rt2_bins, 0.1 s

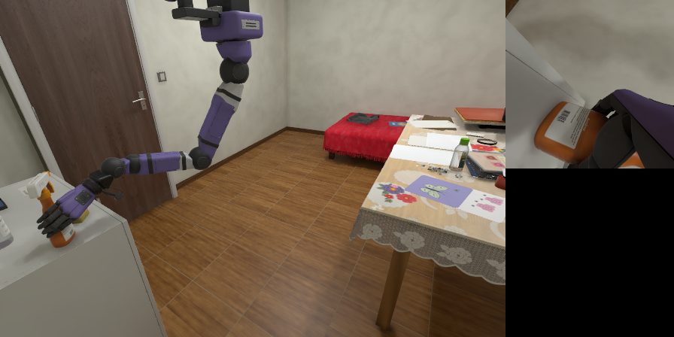R 657 -236 116, 65 -57 -49, 66 75 0, 74, tips 15 0 123, 21 91 122, 5 87 123, -13 84 119, -28 85 105. Base. Camera 792 643 562, -73 -54 -43, -57 82 -6

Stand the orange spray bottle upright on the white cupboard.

0 128 128 128 128 128 128 53 129 120 128 129 137 127 128 131 128 128 128 128 128 128 128 128 128 128
